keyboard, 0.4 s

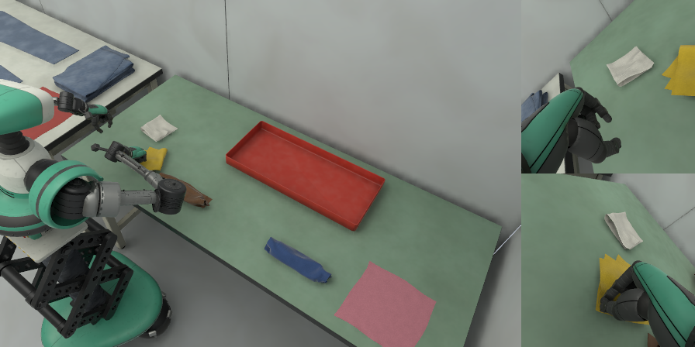R -497 1258 1120, 0 100 0, 27 0 96, 0, tips 13 42 125, 17 50 125, 6 45 63, -10 43 56, -22 42 51. L -639 1169 1259, 0 100 -1, -61 -1 -79, 16, tips 15 -25 124, 15 -68 125, 6 -43 74, -10 -40 66, -21 -39 59. Base. Camera 1274, 2 76 65, 100 -3 0

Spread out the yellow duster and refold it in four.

R> r10 q5 z17 thumb -1 -29 4 index -4 31 5 middle 0 0 6 ring 0 -2 7 little 1 -1 6 L> x1
